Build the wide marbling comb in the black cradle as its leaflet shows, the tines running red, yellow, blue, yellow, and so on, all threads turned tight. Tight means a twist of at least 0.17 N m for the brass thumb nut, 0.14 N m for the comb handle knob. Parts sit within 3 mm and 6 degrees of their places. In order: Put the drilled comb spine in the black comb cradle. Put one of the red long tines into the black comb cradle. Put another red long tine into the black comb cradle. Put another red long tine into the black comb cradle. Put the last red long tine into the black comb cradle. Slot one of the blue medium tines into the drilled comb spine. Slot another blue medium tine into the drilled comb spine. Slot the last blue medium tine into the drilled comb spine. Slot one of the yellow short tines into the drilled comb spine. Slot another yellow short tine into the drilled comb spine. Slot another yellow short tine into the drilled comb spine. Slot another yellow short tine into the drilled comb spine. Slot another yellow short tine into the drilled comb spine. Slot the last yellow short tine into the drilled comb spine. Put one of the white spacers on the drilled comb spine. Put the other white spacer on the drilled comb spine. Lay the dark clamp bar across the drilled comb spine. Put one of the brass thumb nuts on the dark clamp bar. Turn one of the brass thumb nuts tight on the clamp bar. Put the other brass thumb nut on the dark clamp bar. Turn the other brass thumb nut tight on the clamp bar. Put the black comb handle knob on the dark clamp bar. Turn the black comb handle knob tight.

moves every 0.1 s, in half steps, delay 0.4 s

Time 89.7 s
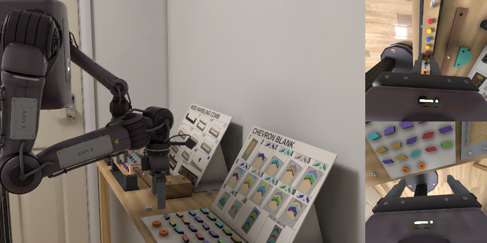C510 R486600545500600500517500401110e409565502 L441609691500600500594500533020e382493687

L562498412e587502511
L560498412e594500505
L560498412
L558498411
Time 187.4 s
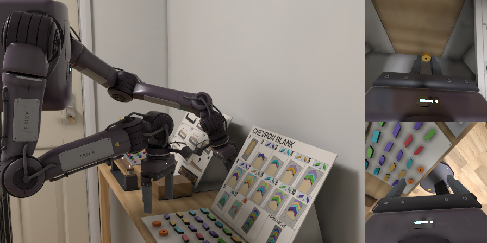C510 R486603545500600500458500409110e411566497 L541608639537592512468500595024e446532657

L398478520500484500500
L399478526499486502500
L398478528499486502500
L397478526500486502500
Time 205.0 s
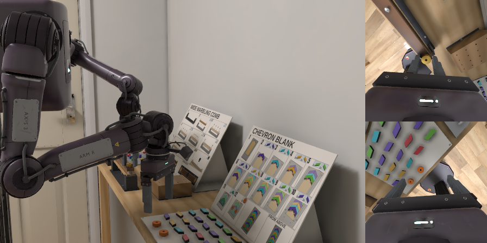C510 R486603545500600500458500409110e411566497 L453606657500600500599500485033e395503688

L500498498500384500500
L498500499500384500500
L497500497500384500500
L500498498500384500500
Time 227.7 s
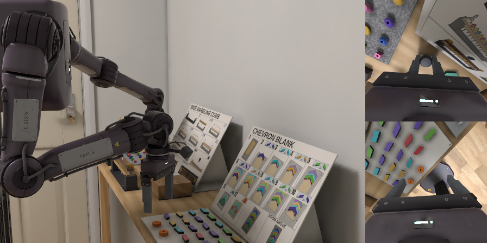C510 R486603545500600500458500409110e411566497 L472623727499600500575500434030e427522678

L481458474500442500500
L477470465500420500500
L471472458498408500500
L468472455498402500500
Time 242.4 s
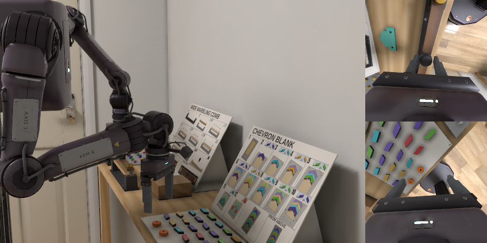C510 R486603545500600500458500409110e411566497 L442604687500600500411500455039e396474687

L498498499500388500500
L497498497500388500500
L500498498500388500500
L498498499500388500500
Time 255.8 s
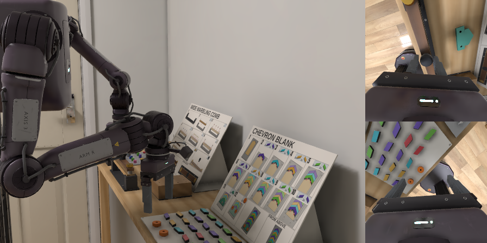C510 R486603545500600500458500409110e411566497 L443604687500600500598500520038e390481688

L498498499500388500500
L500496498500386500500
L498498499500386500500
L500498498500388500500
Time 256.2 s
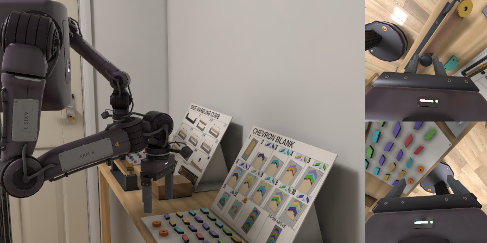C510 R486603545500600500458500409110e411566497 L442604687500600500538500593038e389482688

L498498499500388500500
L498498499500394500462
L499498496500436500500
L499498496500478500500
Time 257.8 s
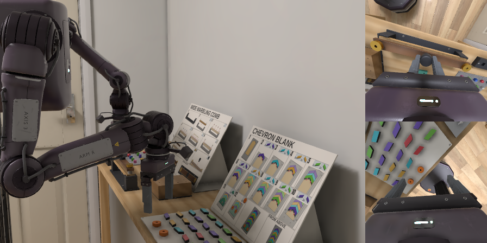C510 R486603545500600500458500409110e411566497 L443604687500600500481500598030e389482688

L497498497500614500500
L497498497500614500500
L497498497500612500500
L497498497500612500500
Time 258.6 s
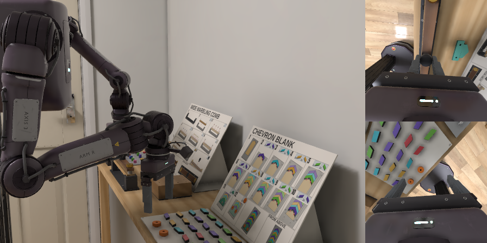C510 R486603545500600500458500409110e411566497 L443604687500600500600500502030e390481688

L497498497500614500500
L498498499500614500500
L498498499500612500500
L498498499500612500500
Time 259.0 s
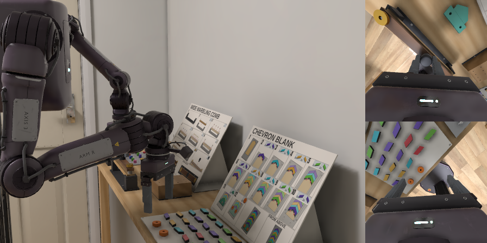C510 R486603545500600500458500409110e411566497 L443604687500600500566500425030e391479688

L498498499500614500500
L498498499502616500500
L501498496502618500500
L501498496500610500500
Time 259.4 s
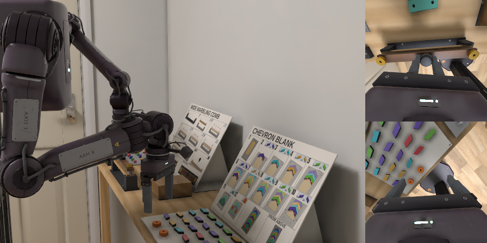C510 R486603545500600500458500409110e411566497 L443604687500600500496500400031e393478688

L497498497500576500500
L497498497500538500500
L497498497500518500500
L497498497500512500500
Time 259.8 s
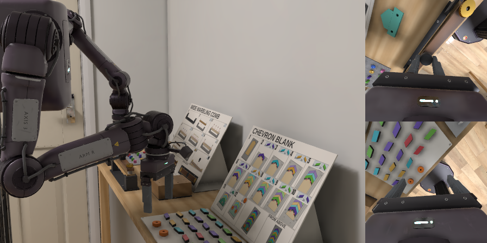C510 R486603545500600500458500409110e411566497 L443604687500600500416500445031e395476687

hold
hold
L497498497500504500515
hold
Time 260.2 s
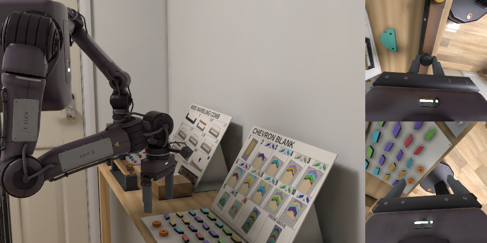C510 R486603545500600500458500409110e411566497 L443604687500600501408501460031e395476687

hold
hold
hold
hold
L498496499
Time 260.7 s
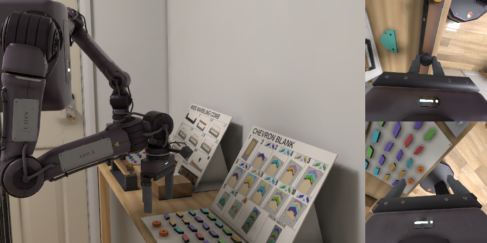C510 R486603545500600500458500409110e411566497 L443604687500600500408500462046e395476687

L498484499
L498466499
L496438499
L488418503500500500525
L470416512
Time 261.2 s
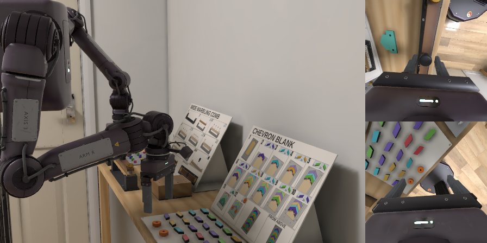C510 R486603545500600500458500409110e411566497 L442604687500600500407500462046e396474687

L453426518
L451442519
L459458517
L472474511
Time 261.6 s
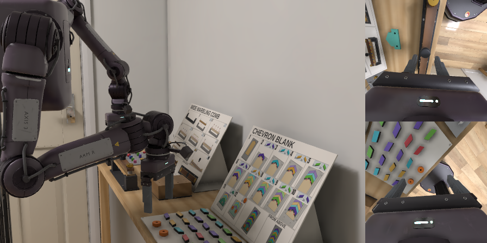C510 R486603545500600500458500409110e411566497 L441589688500600501407501462046e395457680

L483484506
L492492502
L496496499
hold
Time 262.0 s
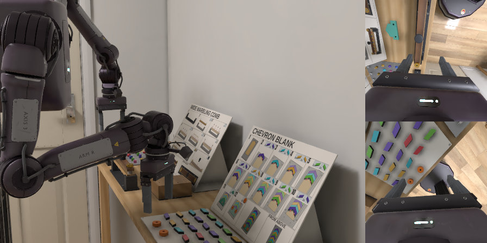C510 R485603545500600500458500409110e411566497 L431578692501600501407501462071e390446673

hold
hold
hold
hold
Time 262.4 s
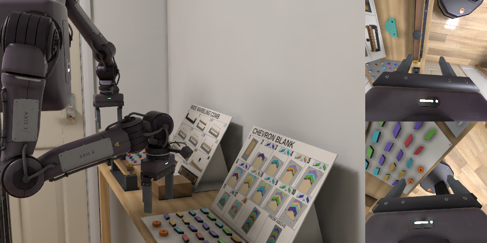C510 R486603545500600500458500409110e411566497 L430577693500600500407500462071e390445672

hold
hold
hold
hold
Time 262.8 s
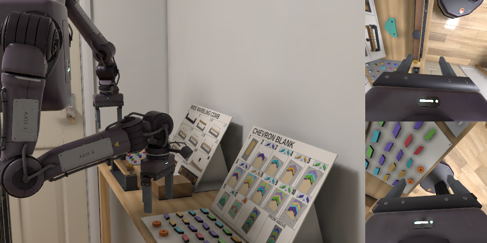C510 R486603545500600500458500409110e411566497 L430577693500600500407500462071e390445672

hold
hold
hold
hold
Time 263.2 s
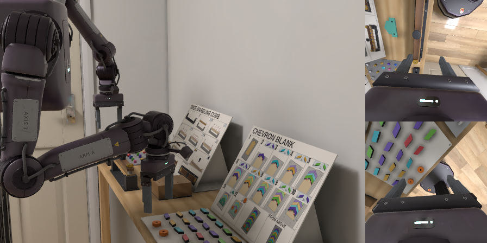C510 R486603545500600500458500409110e411566497 L430577693500600500407500462071e390445672

done
